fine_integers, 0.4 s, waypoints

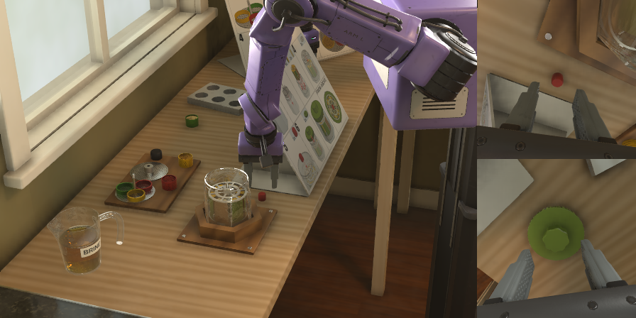R 229 -539 90, 0 0 -100, 64 -77 0, 64. L 375 -2 51, -2 -21 -98, 99 -12 0, 46. Base. Camera 466 1516 944, -2 -88 -48, -100 4 -3
22922,-53881,8992,-29558,-10635,-46,6384,37498,-216,5095,22375,19850,-2341,4580,0,0,0

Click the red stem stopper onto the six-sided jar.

22940,-53907,8999,-29554,-10634,-42,6384,37523,-268,1984,22352,19840,-2329,4579,17,4,2
